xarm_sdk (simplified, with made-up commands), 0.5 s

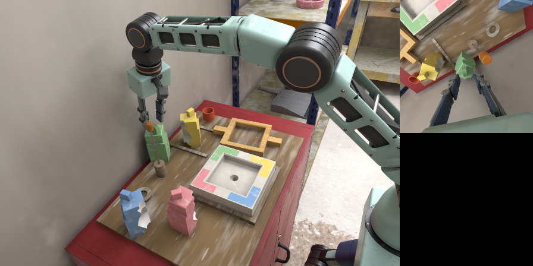R 698 22 174, 21 -6 -97, 28 96 0, 39. Base. Camera 201 521 669, 43 -64 -64, -86 -50 -9
arm.set_servo_cartesian([697.6, 22.0, 173.5, -179.9, 12.9, 164.0])
arm.set_gripper_position(238)
base.move(0.0, 0.0, 0.0)

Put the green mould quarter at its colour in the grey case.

arm.set_servo_cartesian([695.7, 19.9, 150.5, -180.1, 13.3, 164.0])
base.move(-0.2, 0.0, 0.0)
